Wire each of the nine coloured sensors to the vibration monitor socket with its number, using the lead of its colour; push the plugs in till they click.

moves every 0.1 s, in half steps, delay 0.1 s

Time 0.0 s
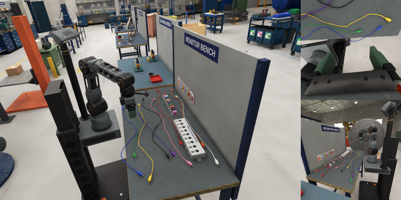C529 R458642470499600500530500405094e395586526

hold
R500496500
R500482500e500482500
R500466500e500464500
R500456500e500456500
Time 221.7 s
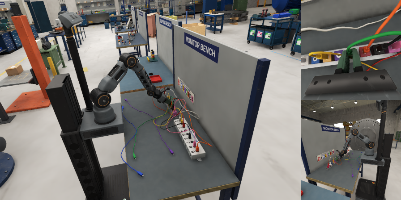C529 R523700589572568511517499401013e453593558

hold
hold
R500500500500500498511
R500502500
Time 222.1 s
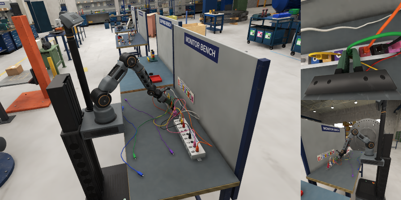C529 R523700589571570511517499401013e452592558

hold
hold
R500502500
hold
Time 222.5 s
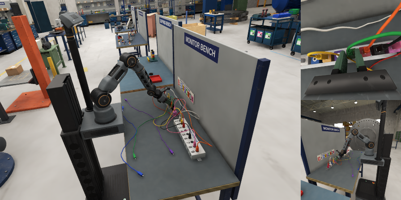C529 R523700589571569511517499401024e453592558

hold
R500500500
hold
hold
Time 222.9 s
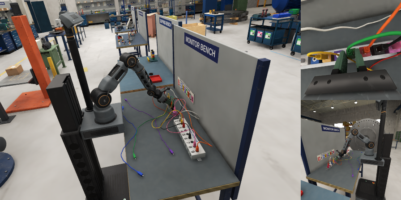C529 R523700589571569511517499401024e453592558

hold
hold
hold
hold
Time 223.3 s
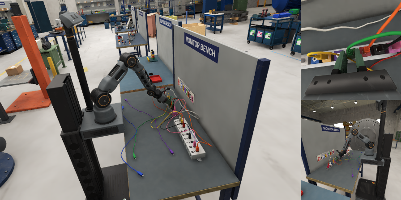C529 R523700589571569511517499401024e453592558

hold
hold
R492492500
R480482497
R456464493
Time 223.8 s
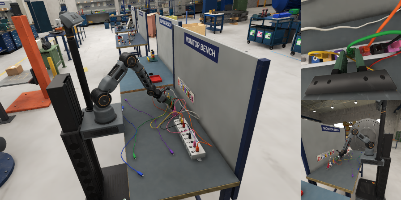C529 R522699589571569511517499401024e452592558

R438446488
R438428488
R450418490500500502500
R454412492
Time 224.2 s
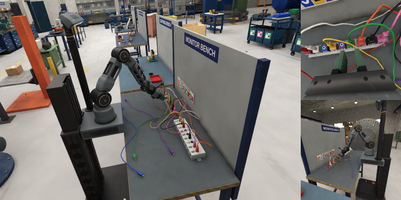C529 R510686587571569511517499401024e442581554

R458418493
R474450495
hold
hold
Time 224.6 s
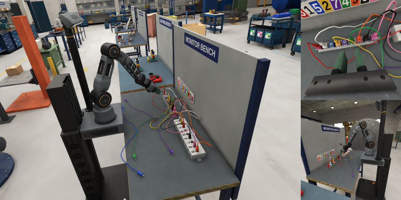C529 R503672585571570511517499401024e429571545

hold
B499500500
B491500500
B478500500
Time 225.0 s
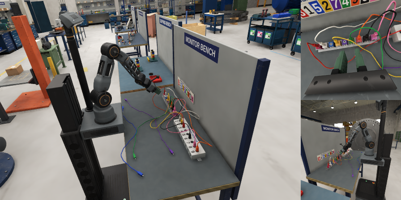C529 R503672585571570511517499401024e428571545

B463500500
R494496500 B452500500
B446500500
B446500500
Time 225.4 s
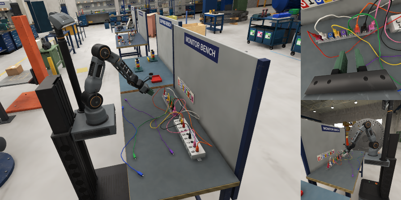C529 R486672582571570511517499401024e414571542

B452500500
B462500500
B476500500
B490500500
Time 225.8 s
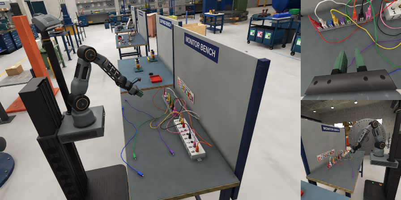C529 R466672579571569511517499401024e393571538

hold
hold
hold
hold
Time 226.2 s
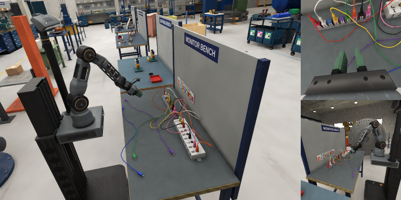C529 R466672579571570511517499401024e391571538

hold
hold
hold
R499510478492486504500
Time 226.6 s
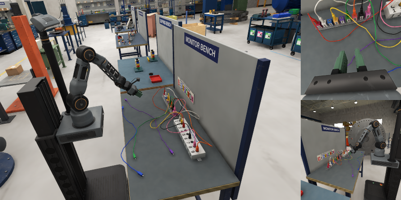C529 R465672579571570511517499401024e391571538

R497522458486474506500
R496526446484470507500
R494526442482470509500
R494524438482472511500
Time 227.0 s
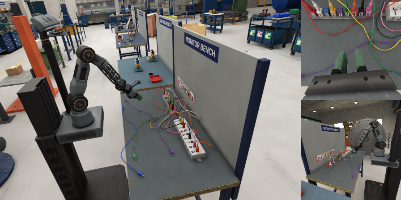C529 R465676569565574516535490407024e392570534

R494524432482472513500
R492524430480474513500
R492524428478476513500
R493524424477476515500
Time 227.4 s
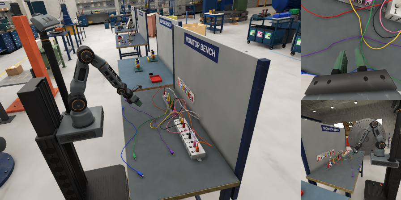C529 R463682554554583517555481418024e394569528

R491522420477476515500
R491522420475478515500
R491520420475478515500
R493520418473480515500
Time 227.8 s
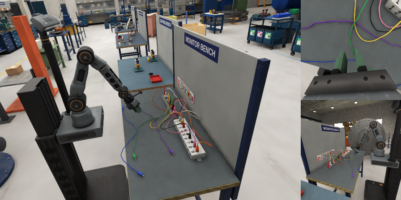C529 R461686538541591510571476433024e396569523

R493518418472480513500
R493514420472482513500
R493512424471482515500
R495512424471482515500
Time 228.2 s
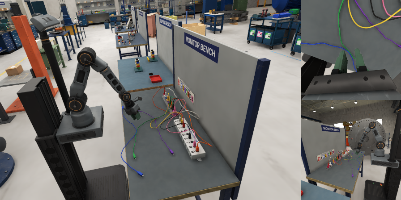C529 R459690520530595496582472451024e399570518

R494510426472482513500
R492510430472482513500
R492510432472482513500
R494510432472484513500
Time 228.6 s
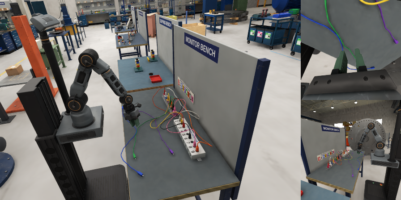C529 R457693503521595479591473469024e402572515

R494510434472482513500
R494510436472482513500
R494508436472482513500
R494508440472480513500
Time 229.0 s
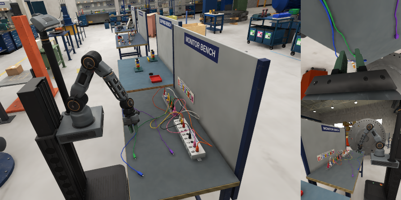C529 R455695488516591462597478487024e407574512

R494510440472480511500
R494510444474480511500
R494510444474478511500
R496510448474478511500
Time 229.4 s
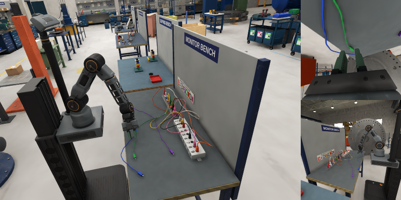C529 R454697475515583446599487507024e411578508

R496512452474478511500
R497514458476476509500
R497514464480476507500
R499508478488484506500
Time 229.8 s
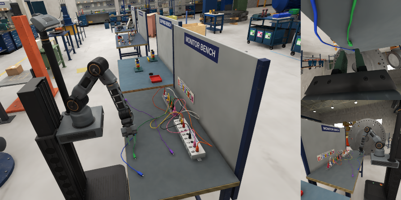C529 R453699466518574435597496523024e416582504

hold
hold
hold
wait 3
R502508486500502500500
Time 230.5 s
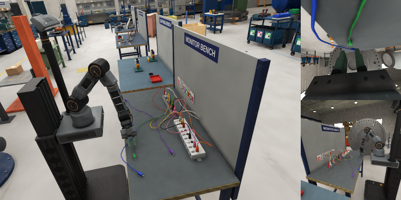C529 R453700463521571433595500530024e418584503

R507518472
R509522468500504500500
R511520470
R507524474500502500500
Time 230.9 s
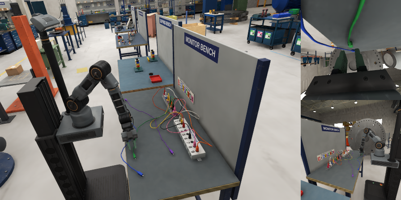C529 R454703459520571433596500529024e420587499

R505526478
R504522488
R500516498
R500508500
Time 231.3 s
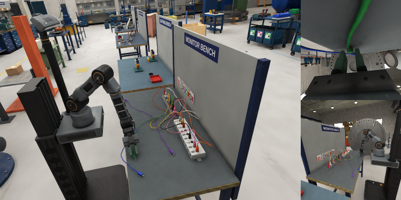C529 R456709454519571432596500527024e423592496

hold
hold
R500498502500500500476
hold
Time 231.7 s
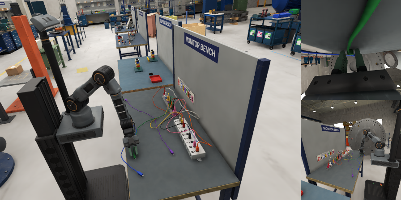C529 R456710454519571432596500528024e424593495

R500500500
hold
hold
hold
